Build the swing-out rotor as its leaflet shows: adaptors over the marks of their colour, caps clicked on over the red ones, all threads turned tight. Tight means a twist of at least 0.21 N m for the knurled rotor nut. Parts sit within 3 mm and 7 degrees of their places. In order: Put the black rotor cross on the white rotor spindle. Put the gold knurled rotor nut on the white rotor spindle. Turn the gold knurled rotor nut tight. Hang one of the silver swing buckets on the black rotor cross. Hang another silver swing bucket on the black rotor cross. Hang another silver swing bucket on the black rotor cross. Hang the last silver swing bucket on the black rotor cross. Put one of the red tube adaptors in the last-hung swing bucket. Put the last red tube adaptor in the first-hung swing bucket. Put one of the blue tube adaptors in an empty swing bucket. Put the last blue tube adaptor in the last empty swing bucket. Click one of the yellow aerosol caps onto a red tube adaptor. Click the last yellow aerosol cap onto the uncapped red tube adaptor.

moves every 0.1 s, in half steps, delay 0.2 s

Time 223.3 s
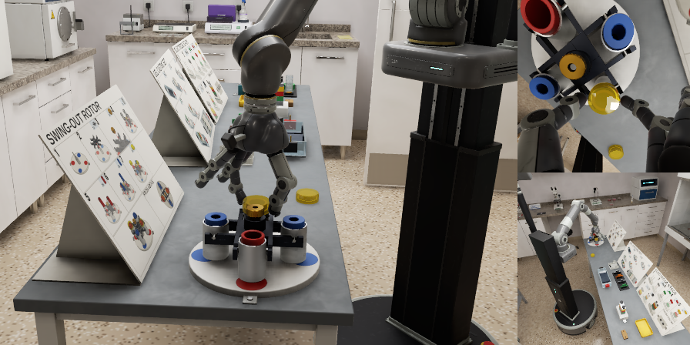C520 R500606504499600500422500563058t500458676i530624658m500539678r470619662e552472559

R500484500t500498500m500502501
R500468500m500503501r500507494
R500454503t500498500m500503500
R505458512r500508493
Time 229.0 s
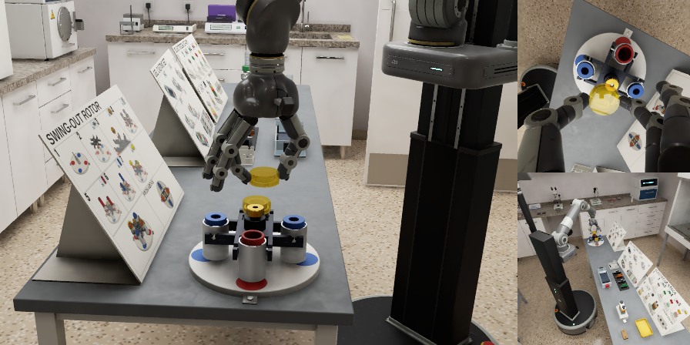C520 R501586484500600501407501463047t500465675i530595676m500535677r470596676e550476558

R481526447497480503500
R487520468497488503500
R493508484
hold
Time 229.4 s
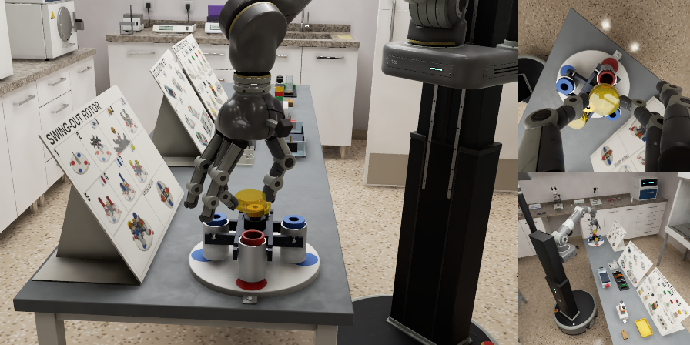C520 R497592472500600500414500449047t500465675i530595676m500535677r470596676e550493550

R499500499
hold
hold
R500502500
R503504497
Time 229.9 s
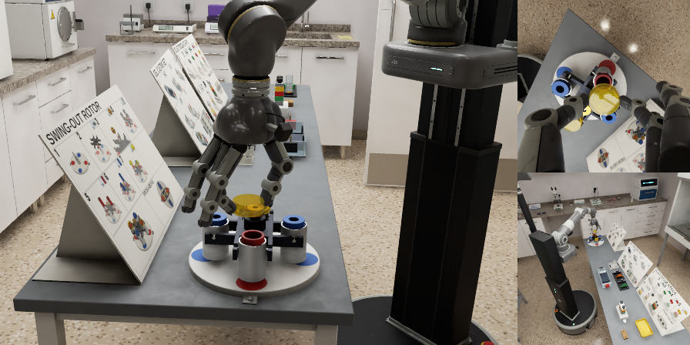C520 R497592471500600500414499448047t500465675i530595676m500535677r470596676e550494550

R504512493
R507520490
R507528490
R506528492
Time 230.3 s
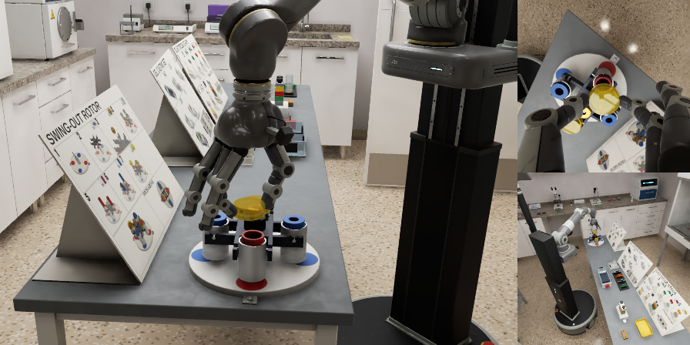C520 R498595470500600500414500448047t500465675i530595676m500535677r470596676e550497549

R504528496
R503524497
R501520499
R499514499
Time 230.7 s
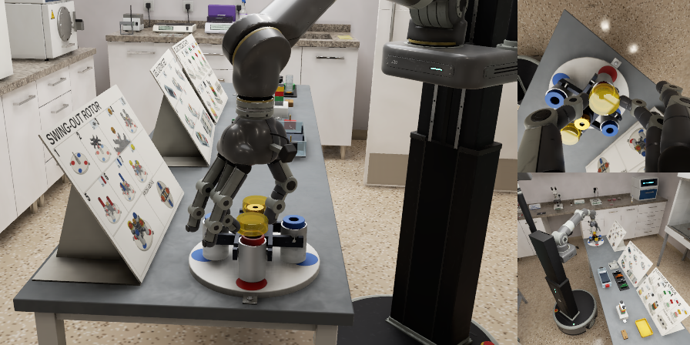C520 R499601468500600500414500448047t500465675i530595676m500535677r470596676e550501547

R499514501
R499514501
R500514500
R501514501
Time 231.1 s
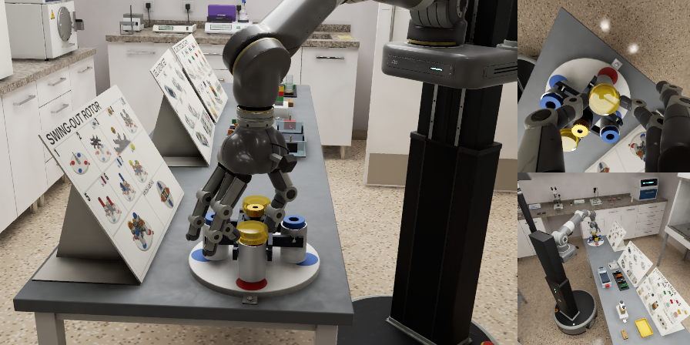C520 R498604468500600500414499448047t500465675i530595676m500535677r470596676e550503547

R500514500
R500514500
hold
hold
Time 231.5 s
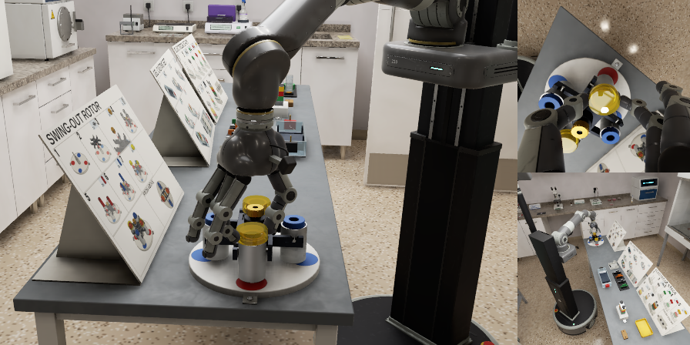C520 R498604468500600500414500448047t500465675i530595676m500535677r470596676e550504547

R500510500
R500506500
R500498500
R500490500
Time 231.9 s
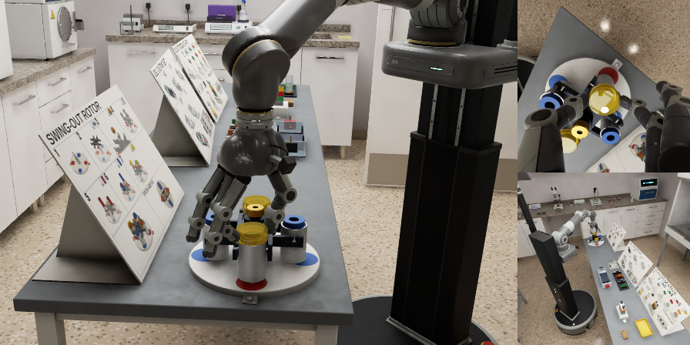C520 R498604468500600500414500448047t500465675i530595676m500535677r470596676e550504547

R500482500
R500478500
R500482500
R500488500
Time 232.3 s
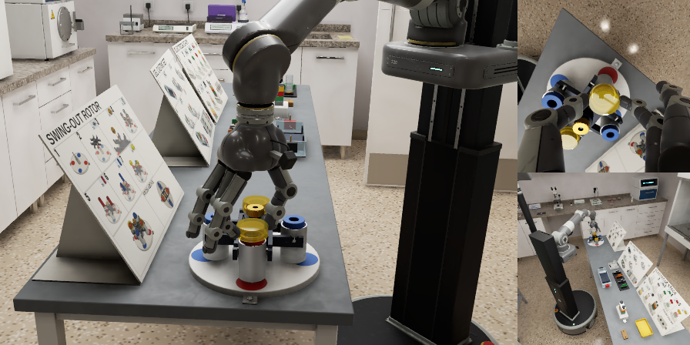C520 R499600468500600500414499448047t500465675i530595676m500535677r470596676e550501547

hold
hold
hold
hold
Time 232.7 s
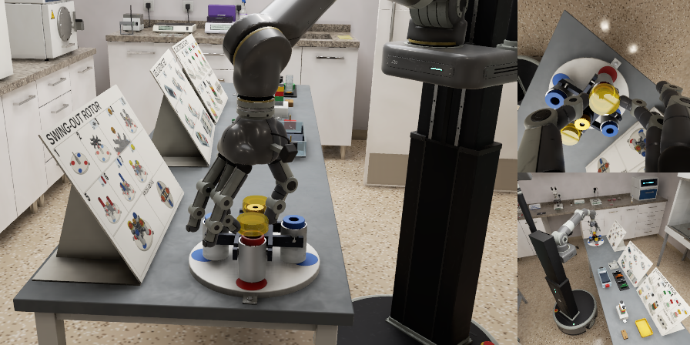C520 R499599468499600500414499448047t500465675i530595676m500535677r470596676e550500547

hold
hold
hold
hold
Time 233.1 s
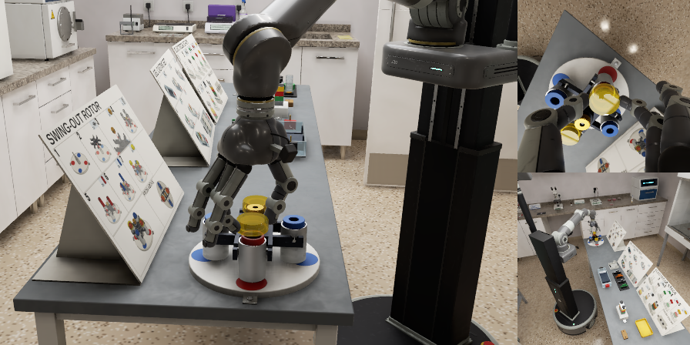C520 R499599468499600500414499448047t500465675i530595676m500535677r470596676e550500547

R500494503
R497486506
R494474511
R492468512
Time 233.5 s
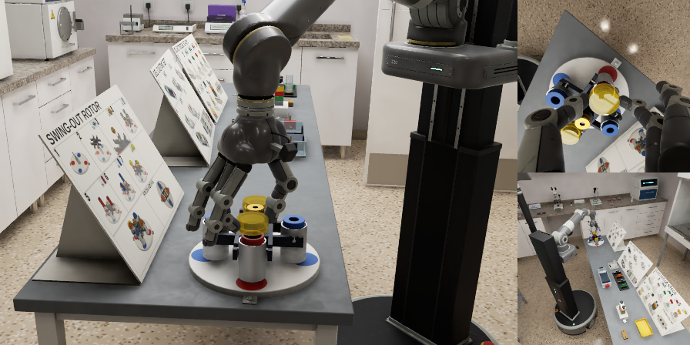C520 R498598469499600500414499448047t500465675i530595676m500535677r470596676e550498548

R494470508
R497482508
R498490504
hold
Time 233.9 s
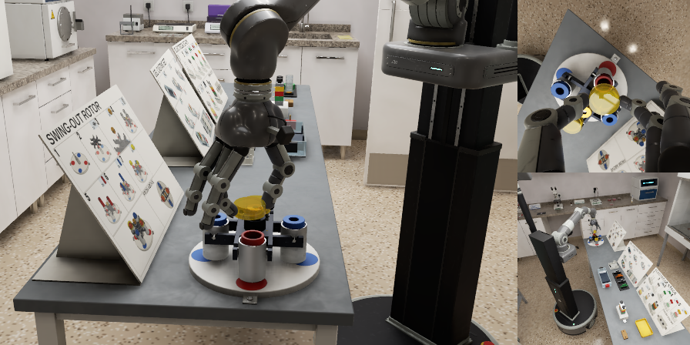C520 R497592471499600499414499448047t500465675i530595676m500535677r470596676e550493550

hold
hold
R501504499
R502508496
R504516493
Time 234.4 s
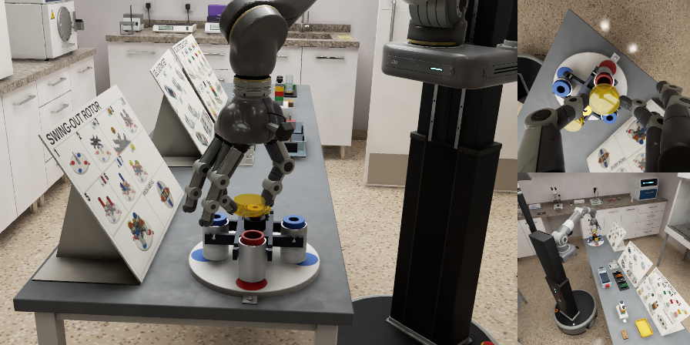C520 R497592471499600500414499448047t500465675i530595676m500535677r470596676e550494550

R506522489
R506528489
R506530492
R504526496
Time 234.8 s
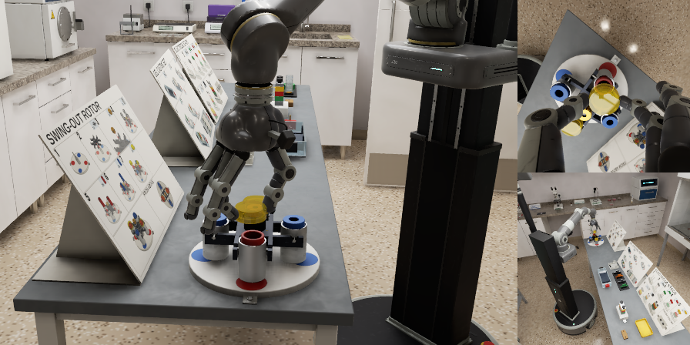C520 R498596469500600500414500448047t500465675i530595676m500535677r470596676e550498548

R501522499
R500518500
R499514499
R500514500
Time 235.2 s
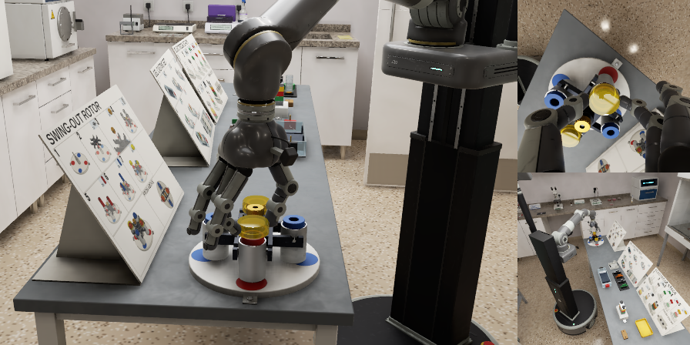C520 R499602468500600500414500448047t500465675i530595676m500535677r470596676e551502547

R500514500
R500514500
R500516500
hold
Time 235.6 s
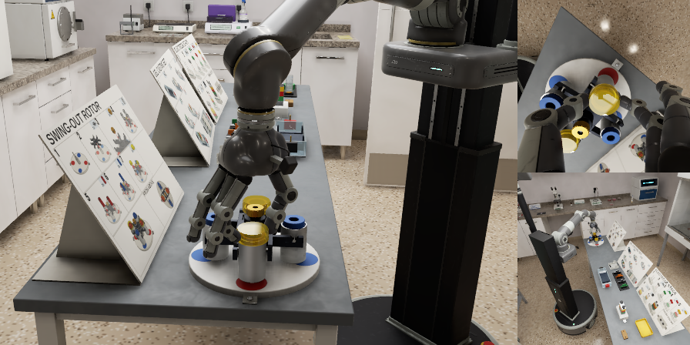C520 R499604468499600500414499448047t500465675i530595676m500535677r470596676e550503546

hold
R500512500
R500508500e494500505
R500500500
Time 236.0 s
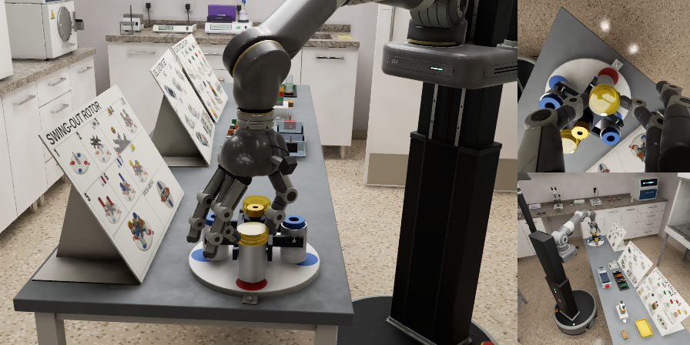C520 R499604468500600500414500448047t500465675i530595676m500535677r470596676e550504546

R500490500
R500482500
R500478500
R500484500
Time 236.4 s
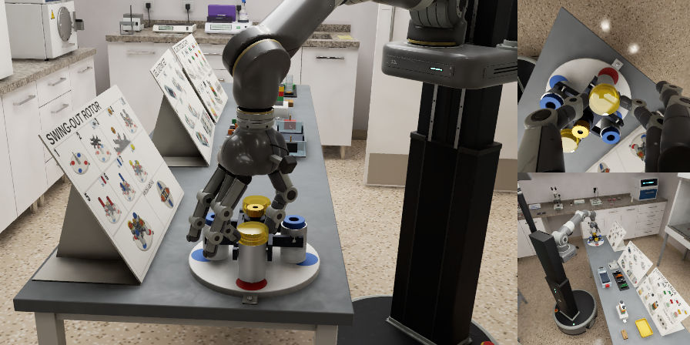C520 R499603468500600500414500448047t500465675i530595676m500535677r470596676e550502547

R500490500
R500494500
hold
hold
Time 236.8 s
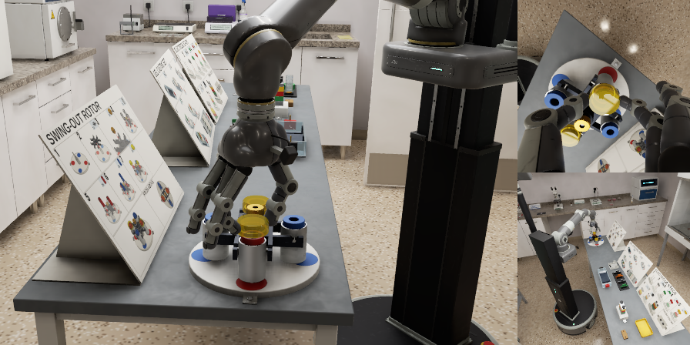C520 R499600468499600500414499448047t500465675i530595676m500535677r470596676e550500548

hold
R499494501
R497486506
R494474511
R492468512
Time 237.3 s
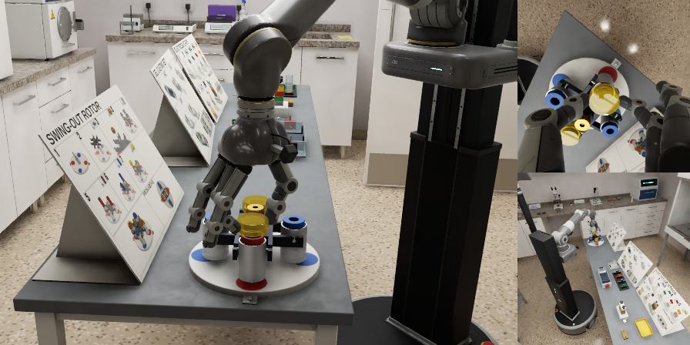C520 R498599468499600500414499448047t500465675i530595676m500535677r470596676e550499548

R493470510
R497482508
R498492504
hold
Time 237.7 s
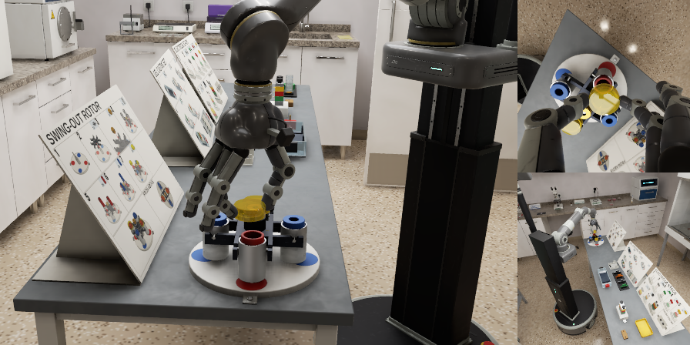C520 R497593471499600499414499448047t500465675i530595676m500535677r470596676e549494550

R500500500
hold
hold
R501502499
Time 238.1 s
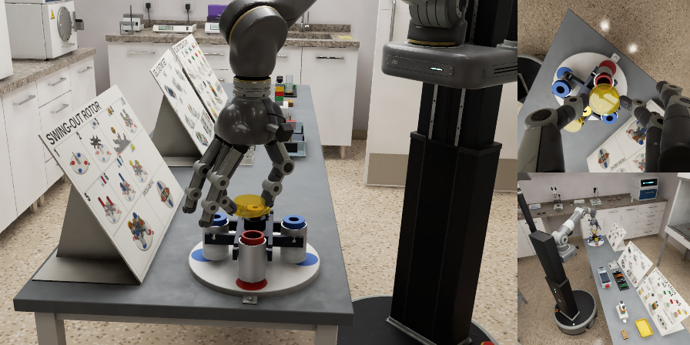C520 R497592471499600500414499448047t500465675i530595676m500535677r470596676e549494550

R503506497
R504516493
R507522490t500531489m500451477r500499501
R507528490
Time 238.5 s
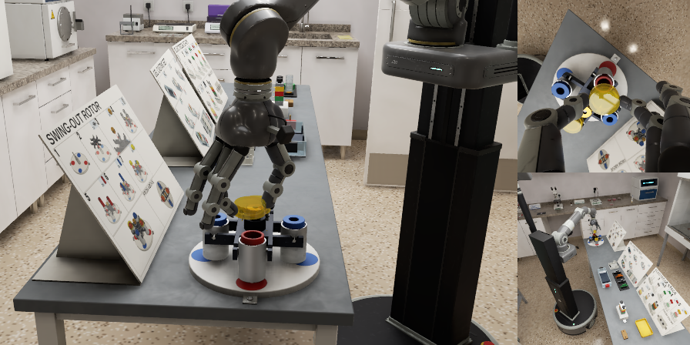C520 R498594470499600500414499448047t500465675i530595676m500535677r470596676e550495549

R504528493
R503526497
R501522499
R501518499
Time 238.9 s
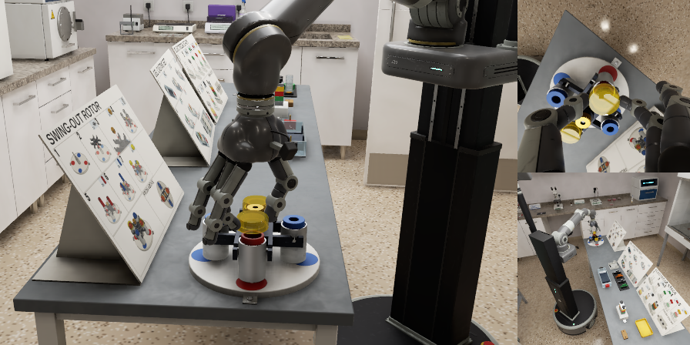C520 R499600469500600500414500449047t500465675i530595676m500535677r470595677e550500548

R500514500
R500512500
R500514500
R500512500
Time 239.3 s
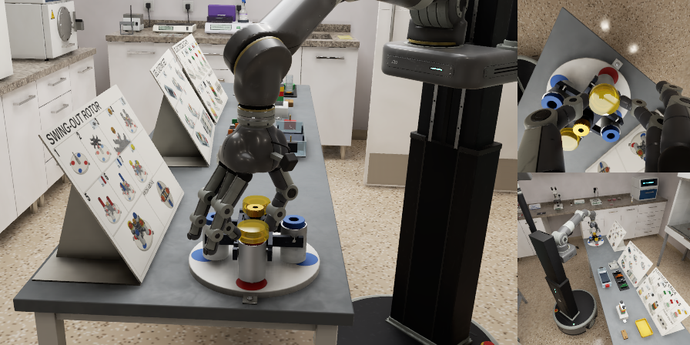C520 R499603469499600500414499448047t500465675i530595676m500535677r470595677e550502547

R500510500
R500506500
R500502500
hold
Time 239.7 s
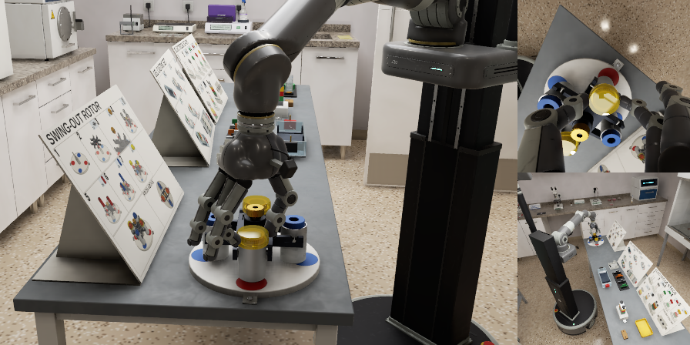C520 R499606468500600500414499448047t500465675i530595676m500535677r470595677e550504547

hold
R500502500
R500506500
R500510500
R500516500
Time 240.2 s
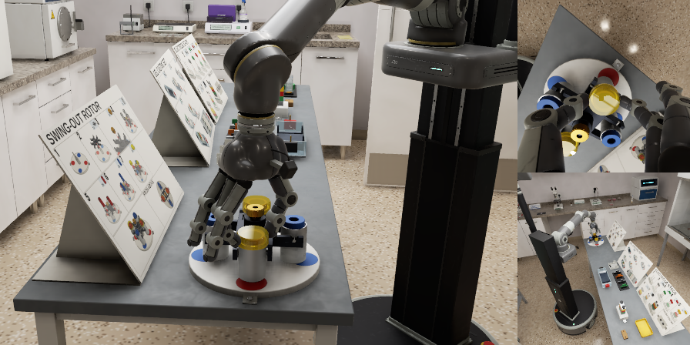C520 R499606468499600500414499448047t500465675i530595676m500535677r470595677e550504547

R500520500
R501524501
R500526503
R500526503t500532489m500452480
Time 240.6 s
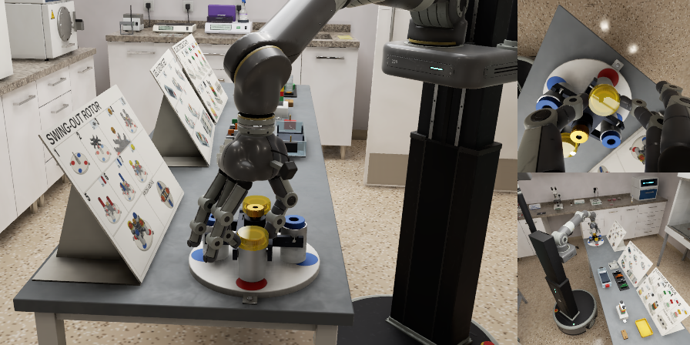C520 R499606468499600499414499449046t500465675i530595676m500534677r470595677e550505547

R501526501
hold
R501520501
R501514501
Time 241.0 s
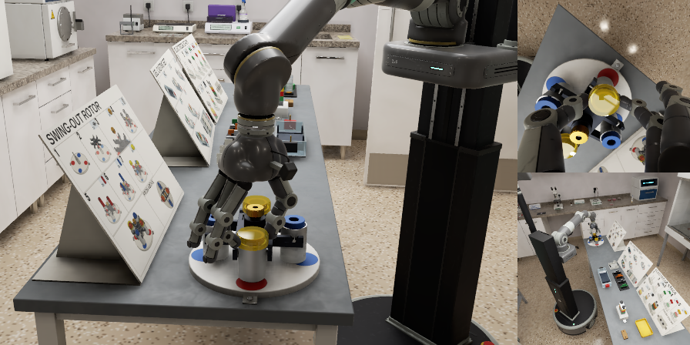C520 R499607468499600499414499449046t500465675i530595676m500534677r470595677e550505547

R501508501
R501502501
R501500501
R501498501
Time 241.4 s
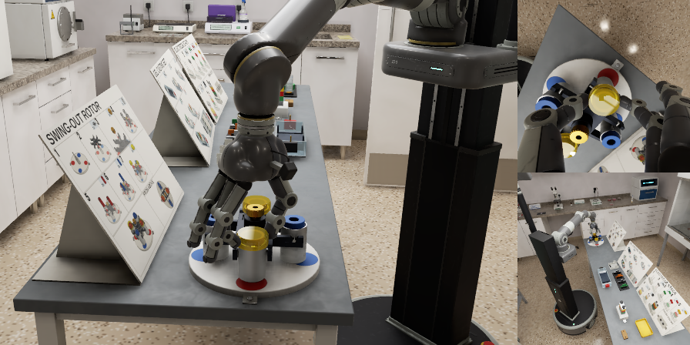C520 R499606468499600499414499448047t500465675i530595676m500535677r470595677e550504547

hold
hold
R500496500
R500494500
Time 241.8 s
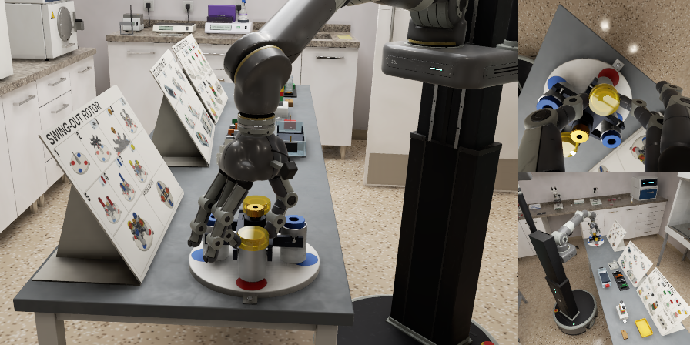C520 R499606468499600500414499448047t500465675i530595676m500535677r470595677e550504547

R500492500
R500490500
hold
hold
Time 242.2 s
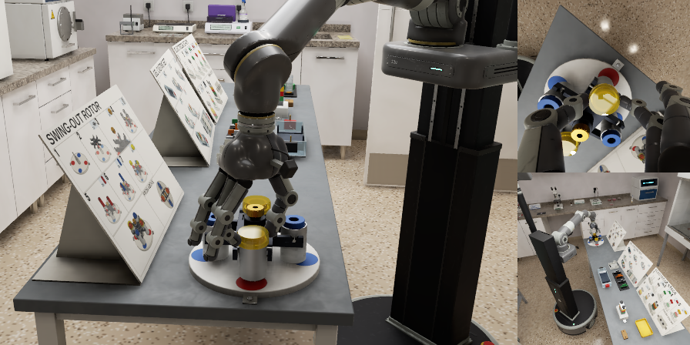C520 R499605468499600500414499448047t500465675i530595676m500535678r470595677e550503547

hold
hold
R500500500
R500502500
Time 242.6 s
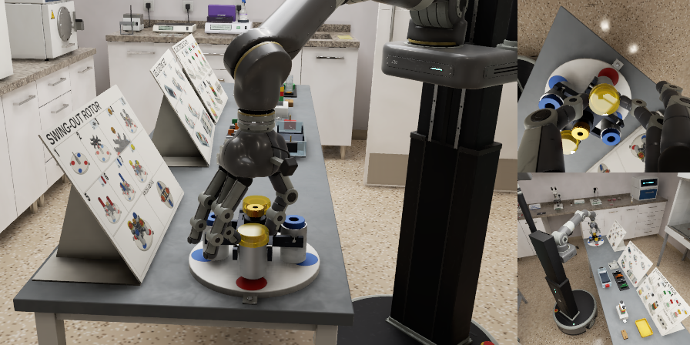C520 R499605468499600500414499448047t500465675i530595676m500535678r470595677e550503547

R500504500
R500506500
hold
R500502503t500524493m500462486
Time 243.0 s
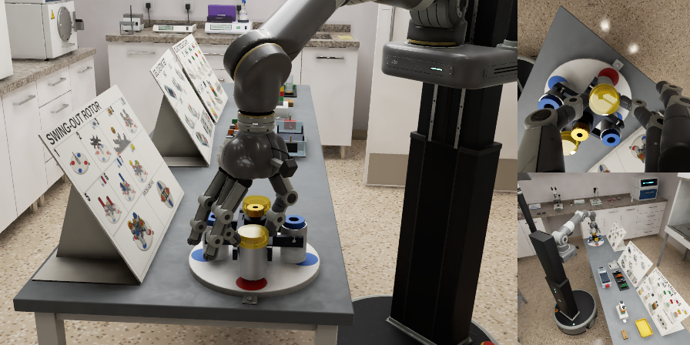C520 R499605468500600500414499448047t500465675i530595676m500535678r470595677e550504547

Rt500508498m500486497
R500500500t500499500m500501500
Rt500498500m500502500
Rt500497500m500503500
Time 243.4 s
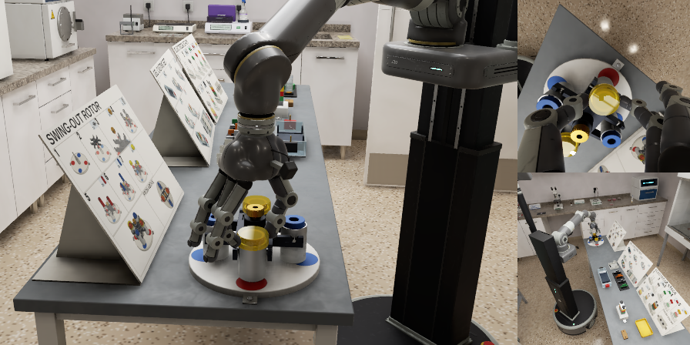C520 R499606468499600500414499448048t500464675i530595676m500536678r470595677e550504547

Rt500497500m500502500
Rm500502500
Rt500498500i500505497m500501500r500505497
Rt500498500i500516491r500517491
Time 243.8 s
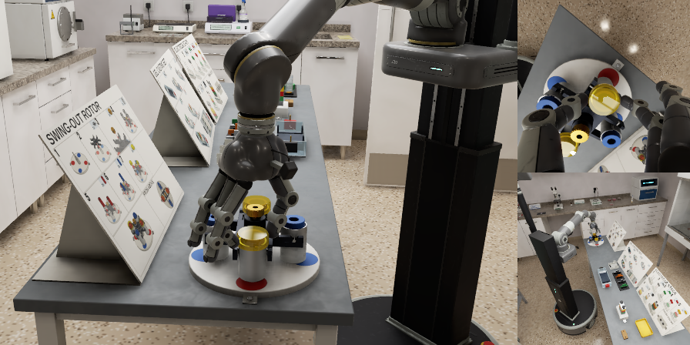C520 R499606468499600500414499448055t500461675i530595676m500539678r470595677e550504547

Ri500517491r500517490
Ri500516490r500516490
Ri500514489m500501500r500513490
Rt500499501i500511491r500511491
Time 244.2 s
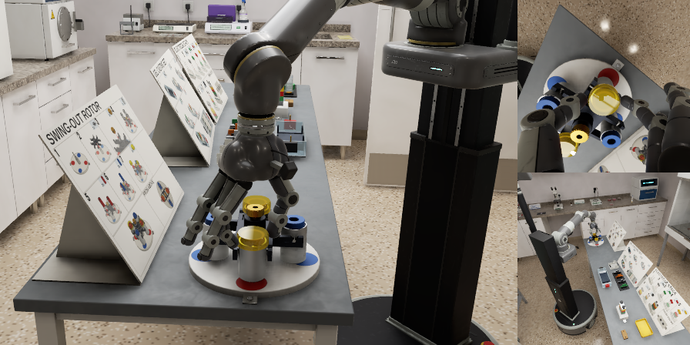C520 R499606468499600500414499448057t500459675i530611668m500539678r470610668e550504547

R500498500i500508494r500508494
R500492500i500504497
R501482501t500495500m500504500
R504464507t500489500m500511500
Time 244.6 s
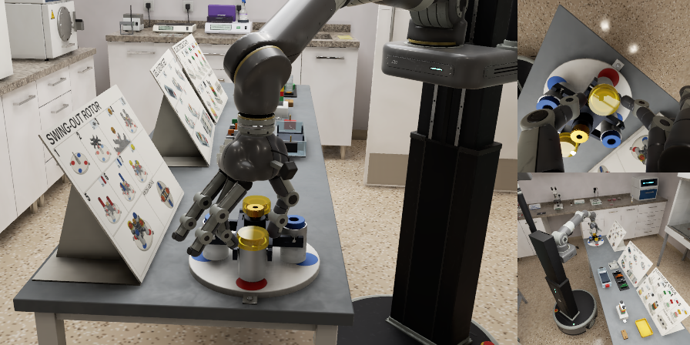C520 R499606468499600500414499448059t500458676i530624657m500540678r470624658e550504547

R508446512i500503497m500510500r500501499
R515428519
R523416528r500502498
R531410536e510400540
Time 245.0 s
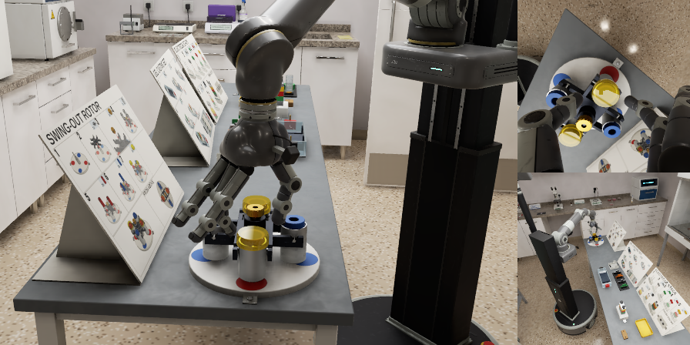C520 R500597470499600499414499448077t500449676i530622660m500549678r470623658e551491550

R535412541
R530424538
R523440531
R516460520
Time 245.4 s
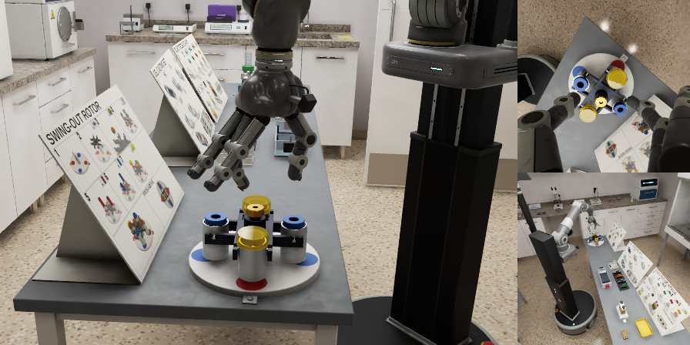C520 R507578478499600499414498448080t500448676i530622659m500550678r470623659e554470559

R511476512
R505490506
hold
hold
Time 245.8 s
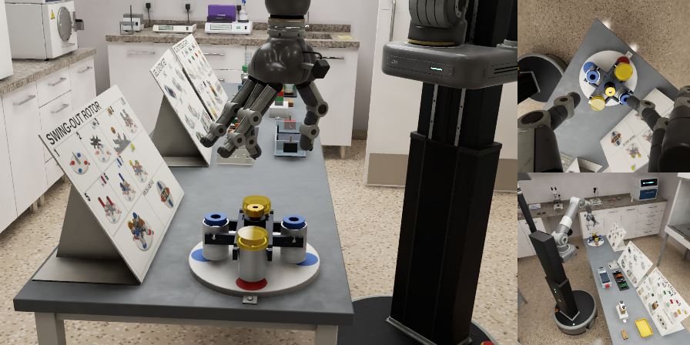C520 R510570482499600499414499448080t500448676i530622659m500550678r470623659e556464562

hold
hold
hold
hold
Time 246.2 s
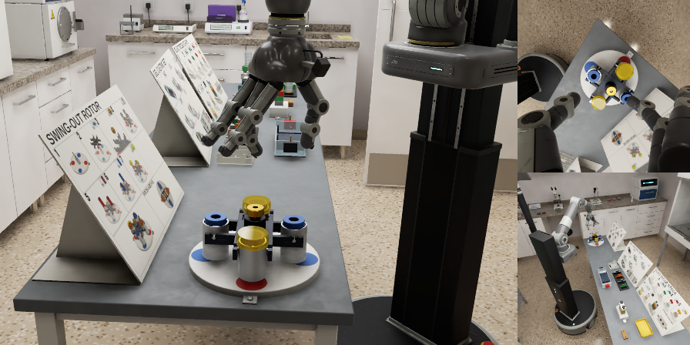C520 R510570482499600500414499448080t500448676i530622659m500550678r470623659e556464562

hold
hold
hold
hold
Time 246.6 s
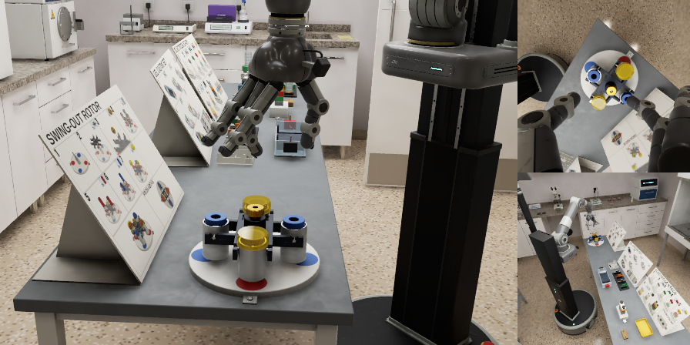C520 R510570482499600500414499448080t500448676i530622659m500550678r470623659e556464562

hold
